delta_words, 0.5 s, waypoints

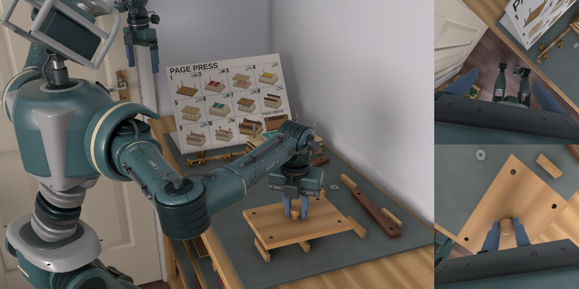R 158 604 902, 7 98 18, 93 0 -38, 27. L -251 398 1443, 0 100 0, 73 0 -69, 110. Base. Camera 708, -2 43 90, 100 4 0

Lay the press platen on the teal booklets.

R right 5 up 55 away 75 ccw 1 tipleft 1 close 10 L right 0 B500500500
